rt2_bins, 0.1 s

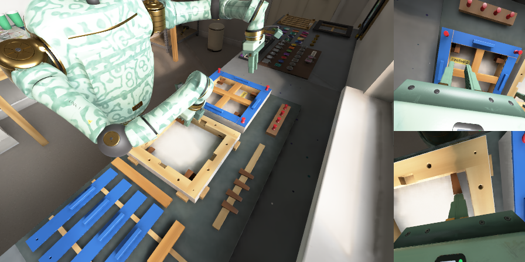R 410 39 35, -26 0 -97, 1 100 0, 0. L 523 368 163, 22 0 -98, -1 -100 0, 26. Base. Camera 720 -350 562, -36 54 -76, 82 57 1

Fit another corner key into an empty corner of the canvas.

0 124 128 128 128 128 128 255 128 128 128 128 128 128 195 128 128 128
